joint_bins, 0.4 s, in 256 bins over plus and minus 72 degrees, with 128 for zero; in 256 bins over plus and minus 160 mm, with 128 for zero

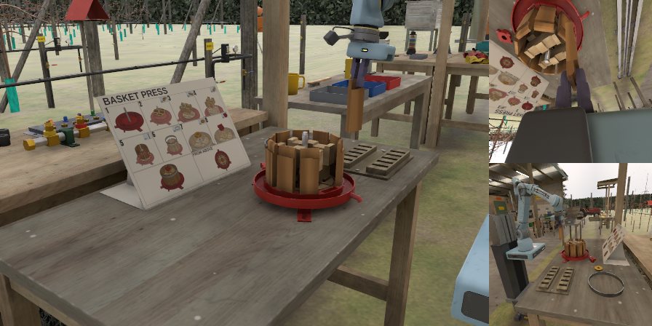R joints 17 14 2 103 -9 74 64, 497 -82 1100, 5 19 -98, -96 26 0, 8. Torso joints 506. Base. Camera 93 908 1256, 56 -76 -32, -81 -59 -1

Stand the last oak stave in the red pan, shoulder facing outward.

120 132 137 134 132 111 153 0 128 128 128 128
